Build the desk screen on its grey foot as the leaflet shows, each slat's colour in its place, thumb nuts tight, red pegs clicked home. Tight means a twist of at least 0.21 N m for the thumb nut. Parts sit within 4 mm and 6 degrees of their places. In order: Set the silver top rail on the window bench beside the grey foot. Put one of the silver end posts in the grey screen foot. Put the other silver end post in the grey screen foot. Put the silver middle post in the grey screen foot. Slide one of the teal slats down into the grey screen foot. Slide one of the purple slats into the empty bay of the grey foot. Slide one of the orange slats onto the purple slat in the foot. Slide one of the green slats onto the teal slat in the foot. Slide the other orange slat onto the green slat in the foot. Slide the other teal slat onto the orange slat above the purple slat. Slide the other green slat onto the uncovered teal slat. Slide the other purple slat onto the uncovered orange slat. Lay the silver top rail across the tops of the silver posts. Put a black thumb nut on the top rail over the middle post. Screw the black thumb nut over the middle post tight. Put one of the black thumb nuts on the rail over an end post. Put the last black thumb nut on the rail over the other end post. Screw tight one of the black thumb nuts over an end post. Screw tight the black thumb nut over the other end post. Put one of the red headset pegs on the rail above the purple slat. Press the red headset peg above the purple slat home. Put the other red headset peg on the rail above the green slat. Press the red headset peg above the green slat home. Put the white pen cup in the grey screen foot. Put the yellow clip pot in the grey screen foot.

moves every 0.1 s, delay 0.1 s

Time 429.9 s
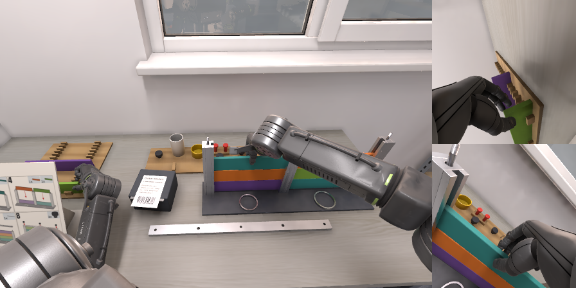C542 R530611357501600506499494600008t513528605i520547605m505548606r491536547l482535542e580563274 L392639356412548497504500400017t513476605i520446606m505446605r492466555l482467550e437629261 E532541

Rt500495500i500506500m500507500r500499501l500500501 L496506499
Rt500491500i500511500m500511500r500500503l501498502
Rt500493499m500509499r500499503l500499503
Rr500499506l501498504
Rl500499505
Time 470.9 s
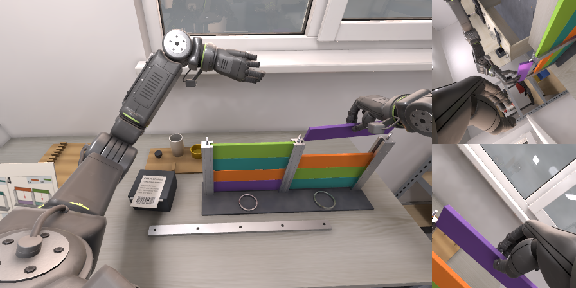C542 R592581358506594533489468594004t512527604i519544605m505543605r491536547l481535543e612552249 L530557381578530556442500581018t513476605i520446606m506446606r492466555l482467550e445583329 E532541

hold
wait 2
R500499498
hold
hold
R500501499499501500500
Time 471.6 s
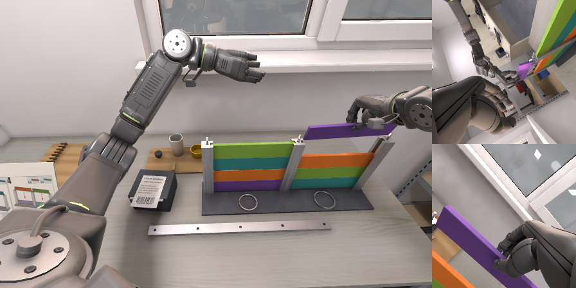C542 R592581358505595530491471595004t512527604i519544605m505543605r491536547l481535543e611551250 L530557381578530556442500581018t513476605i520446606m506446606r492466555l482467550e445583329 E532541

R500503499498501500500
R500505499498501500500
R500505498
R500504496
R500502494
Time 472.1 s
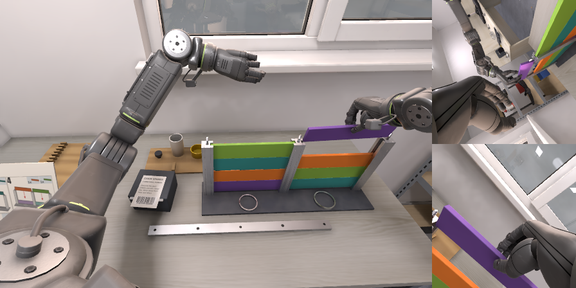C542 R592583358506596528492473596004t512527604i519544605m505543605r491536547l481535543e611551251 L530557381578530556442500581018t513476605i520446606m506446606r492466555l482467550e445583329 E532541

R499502495499500500500
R498502497498500500500
R497502500497500500500
R496501502497500501500
R497501502
